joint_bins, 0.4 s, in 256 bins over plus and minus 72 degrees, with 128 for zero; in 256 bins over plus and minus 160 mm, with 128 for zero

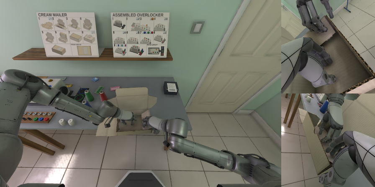R joints 14 42 -60 134 14 -57 26, 415 -58 817, 11 13 -99, 60 78 17, 63, tips 12 11 134, 25 91 135, 7 91 135, -12 94 131. L joints 73 51 -121 112 1 -11 58, 477 87 780, 10 0 -100, -11 99 -1, 31, tips 14 -26 135, 25 -73 136, 6 -75 135, -12 -75 131. Torso joints 747. Base. Head 0 46. Camera 131 0 1447, 70 0 -72, 0 -100 0

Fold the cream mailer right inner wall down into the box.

146 140 120 123 160 145 106 126 128 135 128 128 124 128 128 126 128 129 128 128 128 128 128 128 128 128 128 75 129 128 127 129 126 128 128 128 128 128 128 128 128 128 128 128 128 128
